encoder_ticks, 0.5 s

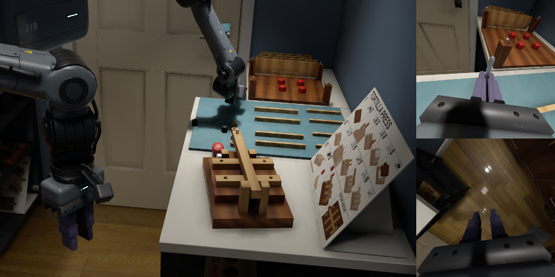R joints 102 63 -117 118 -73 -3 -27, 400 -330 204, 0 0 -100, -17 -99 0, 24. L joints 57 70 -124 67 -43 -49 21, 228 818 41, -10 88 -47, 99 11 0, 7. Torso joints 690. Base. Camera 885 -887 759, -37 82 -45, 90 44 5
3204,2761,719,3388,1219,2018,1742,24,2694,2845,633,2806,1563,1491,2285,7,690,0,0,2048

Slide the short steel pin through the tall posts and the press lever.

3205,2761,720,3387,1218,2018,1742,24,2747,2927,689,2900,1513,1446,2223,0,689,0,0,2048
